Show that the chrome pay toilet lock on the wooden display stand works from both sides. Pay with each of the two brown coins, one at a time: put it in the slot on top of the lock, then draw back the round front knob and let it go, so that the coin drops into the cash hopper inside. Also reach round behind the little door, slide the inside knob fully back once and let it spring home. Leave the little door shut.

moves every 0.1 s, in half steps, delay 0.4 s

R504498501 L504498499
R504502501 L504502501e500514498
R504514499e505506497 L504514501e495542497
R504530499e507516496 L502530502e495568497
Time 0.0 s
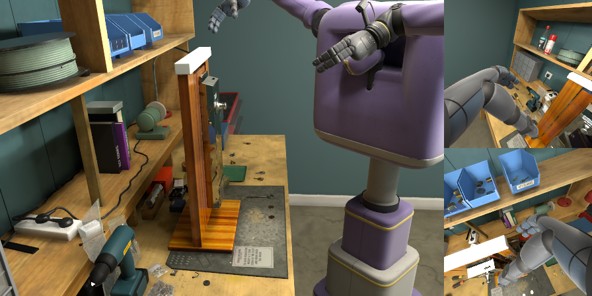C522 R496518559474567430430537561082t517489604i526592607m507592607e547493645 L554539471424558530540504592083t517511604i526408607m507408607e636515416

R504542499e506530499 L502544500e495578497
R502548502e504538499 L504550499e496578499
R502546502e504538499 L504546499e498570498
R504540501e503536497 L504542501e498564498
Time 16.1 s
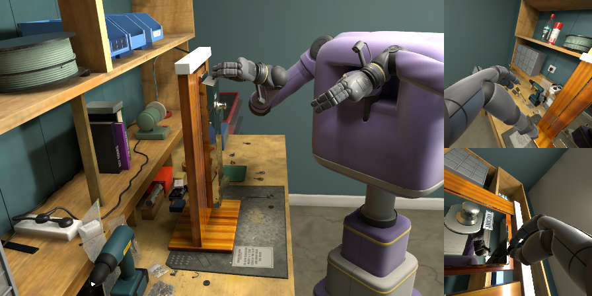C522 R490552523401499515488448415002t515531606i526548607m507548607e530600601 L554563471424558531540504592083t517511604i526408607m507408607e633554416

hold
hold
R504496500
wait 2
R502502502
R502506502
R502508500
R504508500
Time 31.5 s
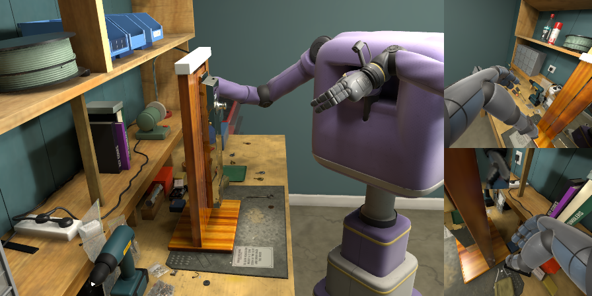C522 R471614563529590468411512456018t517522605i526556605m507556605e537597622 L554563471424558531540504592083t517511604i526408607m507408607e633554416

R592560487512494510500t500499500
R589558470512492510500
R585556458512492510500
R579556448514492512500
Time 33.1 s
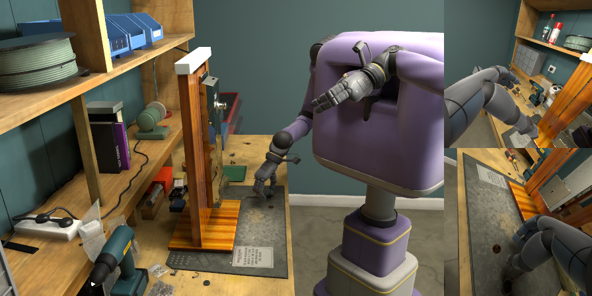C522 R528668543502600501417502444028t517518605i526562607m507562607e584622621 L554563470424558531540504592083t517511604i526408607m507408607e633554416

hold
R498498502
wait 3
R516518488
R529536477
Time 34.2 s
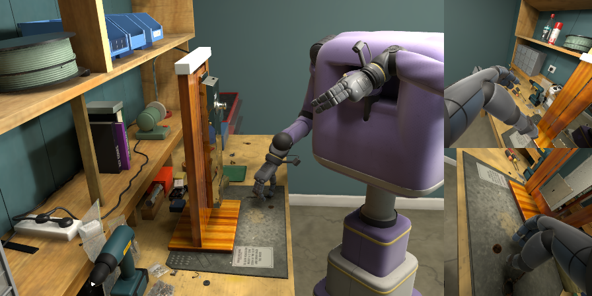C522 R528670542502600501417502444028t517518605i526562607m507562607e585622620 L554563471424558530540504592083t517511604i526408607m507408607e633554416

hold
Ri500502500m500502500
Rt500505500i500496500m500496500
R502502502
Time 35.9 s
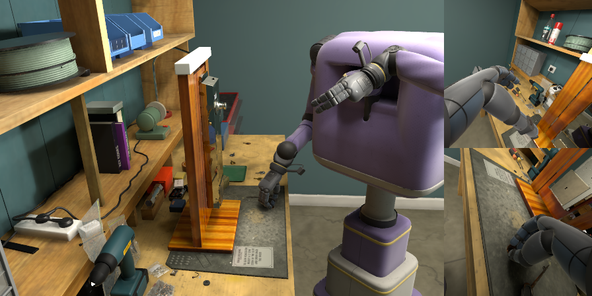C522 R531676539501600500417501444006t517529605i526550607m507550607e588624617 L554563470424558531540504592083t517511604i526408607m507408607e633554416

Rt501510496i500494496m500497497
Rm500497498
hold
hold
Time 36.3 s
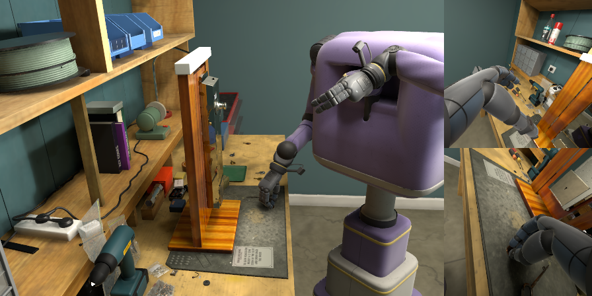C522 R531675539501600500417501444002t516530606i526548607m507548607e588624617 L554563470424558531540504592083t517511604i526408607m507408607e633554416

R500466502502498506500
R496432498504498512500
R490410492505498522500t502506498i500495498m500498499
R486404488507496532500t502504499i500497499m500499500
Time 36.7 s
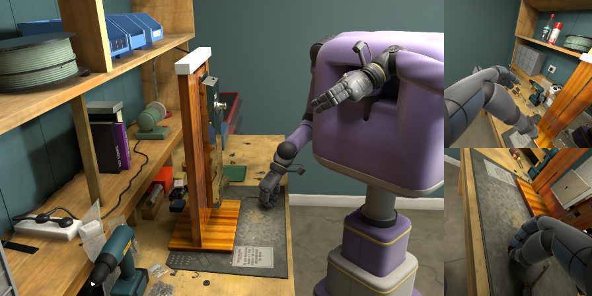C522 R531676539502600500417502444002t516530605i526548606m507548606e588624617 L554563470424558531540504592083t517511604i526408607m507408607e633554416

R484408488509496536500e490504488
R484414488509498536500e488506486
R484420488509498536500
R484422488507496536500
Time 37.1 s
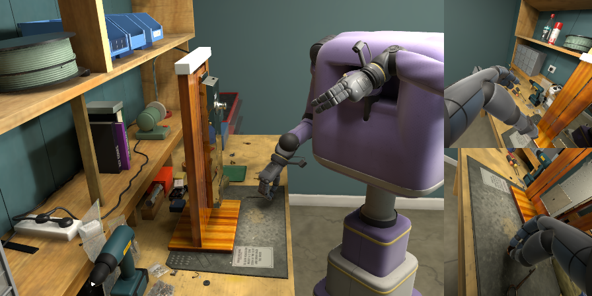C522 R530664538493600503418496443002t515530605i526548606m507548606e588624617 L554563471424558531540504592083t517511604i526408607m507408607e633554416

R484424488509496536500
R484424488509498536500
R486424488509498536500
R486422488507496538500
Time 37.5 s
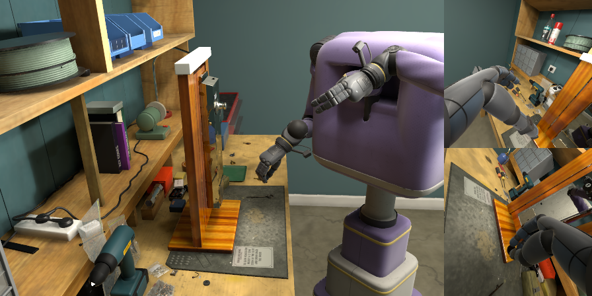C522 R525645535466594509423478440002t516530605i526548607m507548607e586625614 L554563470424558531540504592083t517511604i526408607m507408607e633554416

R486420488507496538500e471502481
R486418488509498536500e467502479
R486414488509498536500e467500475
R486412488507498536500e465498475
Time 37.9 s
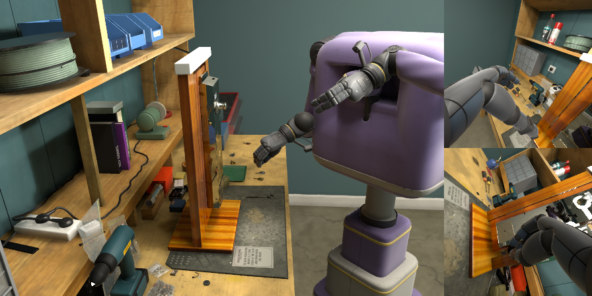C522 R520627532439578514434460436002t516530605i526548607m507548607e583626609 L554563470424558531540504592083t517511604i526408607m507408607e633554416

R488410488509498536500e461498475
R488408488509498536500e457494473
R486406488509498536500e453492473
R484402486511496536500e445488470
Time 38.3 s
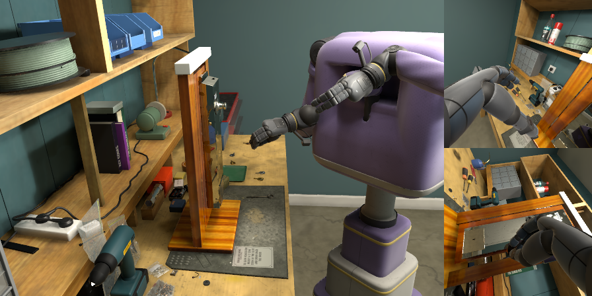C522 R517610530422560517446449433002t516530605i526548607m507548607e577626605 L554563470424558530540504592083t517511604i526408607m507408607e633554416

R484402486513494534500e439482472
R480402485515494534500e433476476
R470406483517492532500e426466482
R462412485519492527500e422458490
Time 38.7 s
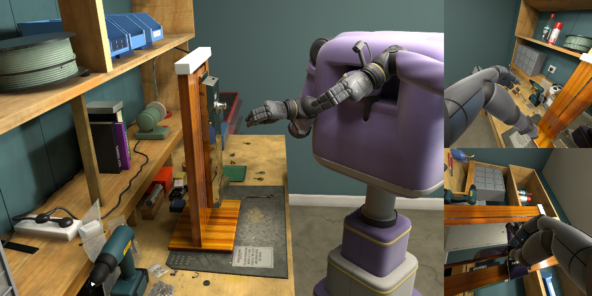C522 R513587526407532519464441427002t516530605i526548607m507548607e565624598 L554563470424558531540504592083t517511604i526408607m507408607e633554416

R458426493515492518500e428456494
R462442499510496510500e444464498
R478466501504498504500e470478499
Re490492500
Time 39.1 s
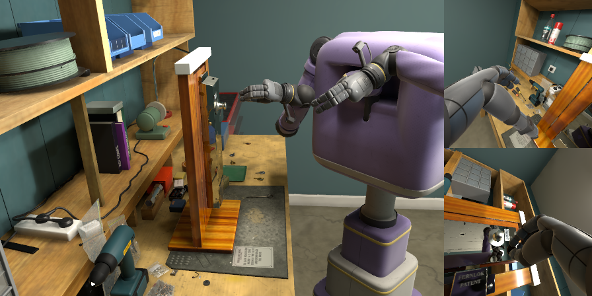C522 R508569523402509517480443420002t516530605i526548607m507548607e554620594 L554563470424558531540504592083t517511604i526408607m507408607e633554416

hold
hold
hold
hold
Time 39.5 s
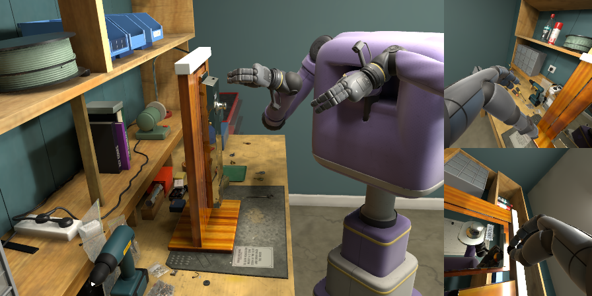C522 R500556522401499514488448415002t516530605i526548607m507548607e542612593 L554563470424558530540504592083t517511604i526408607m507408607e633554416

hold
R504500500
hold
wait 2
R492480504
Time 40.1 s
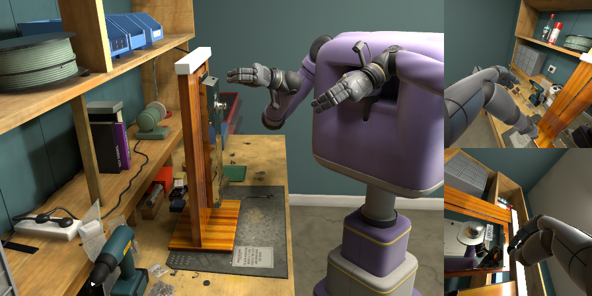C522 R500556522401499514488448415002t516530605i526548607m507548607e542612594 L554563470424558531540504592083t517511604i526408607m507408607e633554416

R480464505
R468466507502500500500
R462480509
R464494509
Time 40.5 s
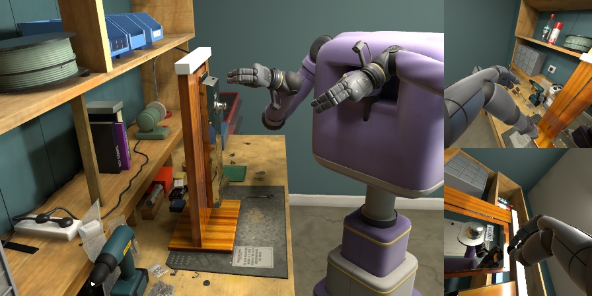C522 R500556521401499514488448415002t516530605i526548607m507548607e542613593 L554563470424558531540504592083t517511604i526408607m507408607e633554416

R472502507
R486502504
hold
R502498500
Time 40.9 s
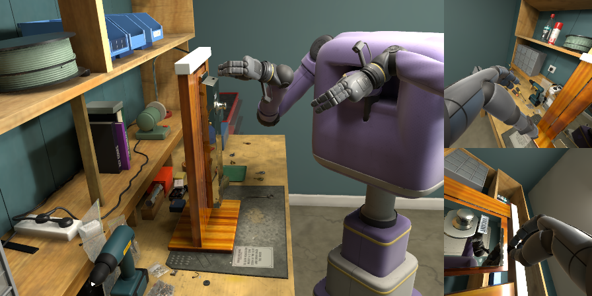C522 R493551523401499514488449415002t516530605i526548607m507548607e537608593 L554563470424558531540504592083t517511604i526408607m507408607e633554416

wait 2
R502502500
R502506500
R504508502
R504506502
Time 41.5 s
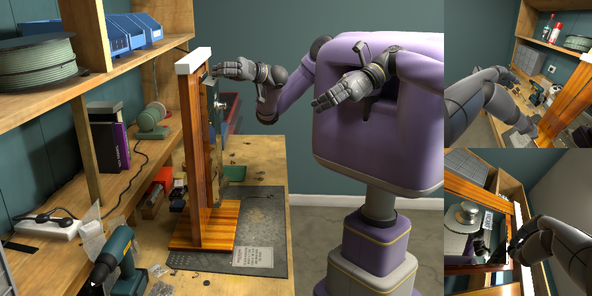C522 R490551523401499514488449415002t516530605i526548607m507548607e537608596 L554563470424558531540504592083t517511604i526408607m507408607e633554416

R504502500
R502500500
Rt501505499i500496498m500498499
Rt502506498
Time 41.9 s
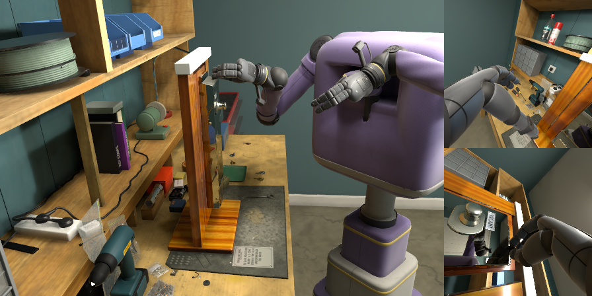C522 R490553523401499514488449415002t516530605i526548607m507548607e538608596 L554563470424558531540504592083t517511604i526408607m507408607e633554416

hold
R502496502t501501499i500501499m500502500
Rt501493500i500509500m500510500
R502494502t501487501i500515500m500514500
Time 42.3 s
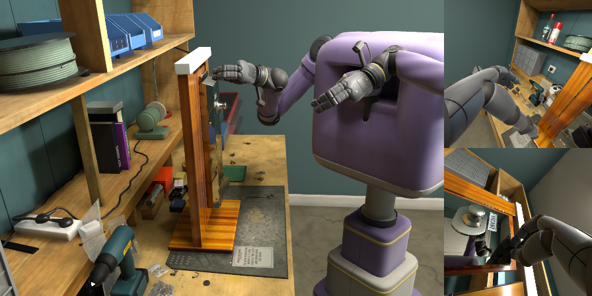C522 R490554523401499514488449415002t516530605i526548606m507548606e538609596 L554563470424558531540504592083t517511604i526408607m507408607e633554416

R506492500t501485501i500514500m500514500
R522494493t501486501
R538500485504500498500t501489500
R541518475514498496500t502492500
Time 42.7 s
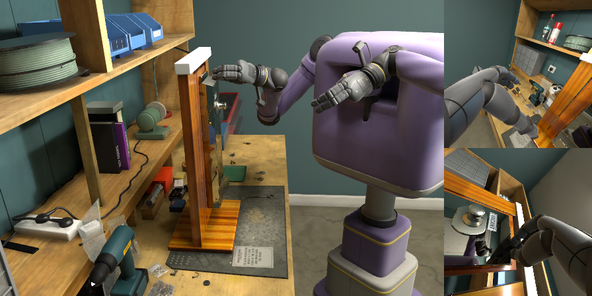C522 R490553523401499514488449415004t516530605i526550606m507550606e538609596 L554563470424558531540504592083t517511604i526408607m507408607e633554416

R531536471524496495500t501497500
R513546474530496493500t500502500
R498548482534496493500t500504500
R492550488530494493500
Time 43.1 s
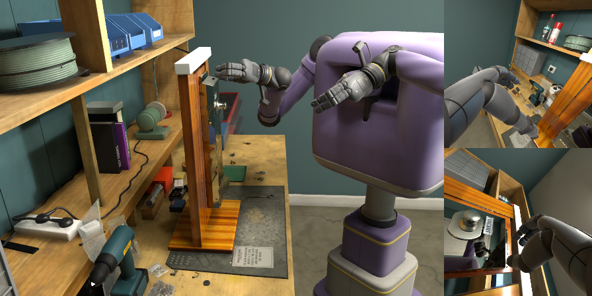C522 R493553521401500514488450414033t516515606i526564606m507564606e538609593 L554563471424558530540504592083t517511604i526408607m507408607e633554416

R492550490524496493500e492490518
R494546492520498495500
R496538496514498496500
R500524498
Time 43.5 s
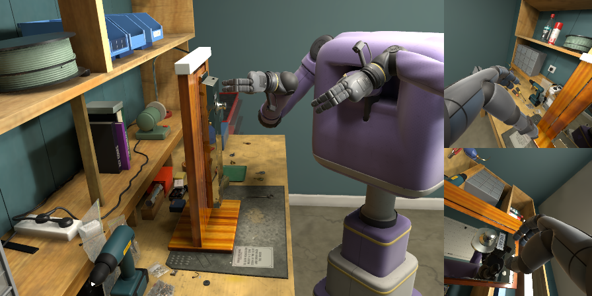C522 R497563516401501511489470405035t517514605i526564606m507564606e538609593 L554563470424558531540504592083t517511604i526408607m507408607e633554416

R502506500
hold
hold
hold
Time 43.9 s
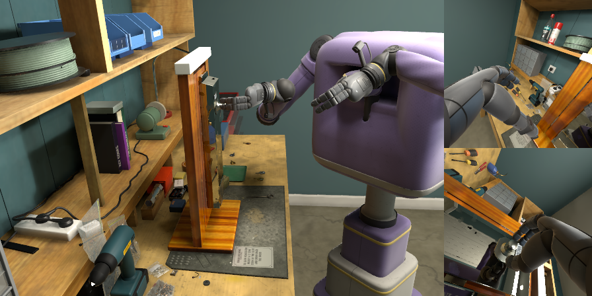C522 R495573514401504510490485402033t517516605i526564606m507564606e537608596 L554563470424558531540504592083t517511604i526408607m507408607e633554416

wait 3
R502496500t499505500i500496500m500496500
hold
R502496498i500496500m500496500
Rt500504500i500496500m500496500
R504498500t500504500i500496500m500496500
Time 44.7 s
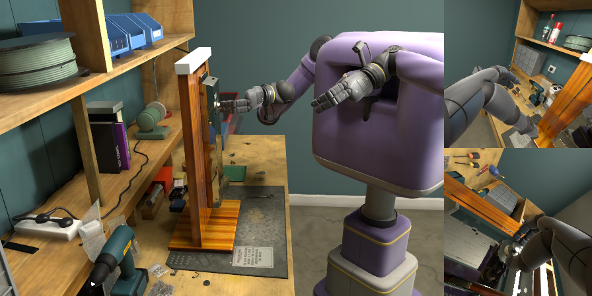C522 R495574513401504509490486401033t517516605i526564606m507564606e538608597 L554563470424558531540504592083t517511604i526408607m507408607e633554416

Rt500504500i500496500m500496500
Rt500504500i500496500m500496500
Rt500504500i500496500m500496500
Rt500499500i500496500m500496500
